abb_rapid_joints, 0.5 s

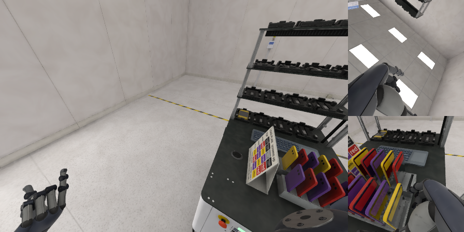R joints 19 113 -129 71 66 72 101, 54 -716 107, 40 47 -79, 61 -78 -15, 59, tips 15 -4 124, 15 97 125, 6 44 74, -10 40 66, -22 39 59. L joints -26 14 14 129 -24 44 -28, 405 244 271, 83 11 55, 14 91 -39, 72, tips 15 12 123, 15 -106 123, 6 -44 74, -10 -41 66, -22 -39 59. Torso joints 718. Base. Head -20 34. Camera 133 -31 598, 77 -28 -57, -34 -94 0
T_ROB_R: MoveAbsJ [18.9,113.5,-128.7,71.2,65.5,72.0,101.4], vmax, fine, tool0;
T_ROB_R: g_MoveTo 59.1;
T_ROB_R: Set_thumb [15.2,-3.8,124.1];
T_ROB_R: Set_index [15.0,97.1,125.3];
T_ROB_R: Set_middle [6.3,43.6,74.1];
T_ROB_R: Set_ring [-9.8,40.0,66.0];
T_ROB_R: Set_little [-21.6,39.3,59.2];
T_ROB_L: MoveAbsJ [-26.3,14.1,13.7,129.1,-24.1,44.1,-28.3], vmax, fine, tool0;
T_ROB_L: g_MoveTo 71.9;
T_ROB_L: Set_thumb [14.6,12.3,122.9];
T_ROB_L: Set_index [15.1,-105.7,123.5];
T_ROB_L: Set_middle [6.5,-43.5,74.0];
T_ROB_L: Set_ring [-10.1,-40.5,65.7];
T_ROB_L: Set_little [-21.7,-38.8,59.3];
Set_torso [718.5];
Set_base [0.0,0.0,0.0];
Set_head [-20.1,34.4];

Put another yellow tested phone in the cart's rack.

T_ROB_R: MoveAbsJ [19.1,113.1,-127.3,74.8,66.2,68.9,98.2], vmax, fine, tool0;
T_ROB_R: g_MoveTo 57.7;
T_ROB_R: Set_thumb [15.2,-1.7,124.3];
T_ROB_R: Set_index [15.0,96.1,125.3];
T_ROB_R: Set_middle [6.3,43.6,74.2];
T_ROB_R: Set_ring [-9.9,40.4,66.1];
T_ROB_R: Set_little [-21.3,39.2,59.2];
T_ROB_L: MoveAbsJ [-26.4,14.1,13.7,129.1,-24.1,44.2,-28.3], vmax, fine, tool0;
T_ROB_L: g_MoveTo 71.5;
T_ROB_L: Set_index [15.1,-105.8,123.5];
T_ROB_L: Set_middle [6.5,-44.3,73.3];
T_ROB_L: Set_ring [-10.1,-40.2,65.3];
T_ROB_L: Set_little [-21.5,-38.8,59.3];
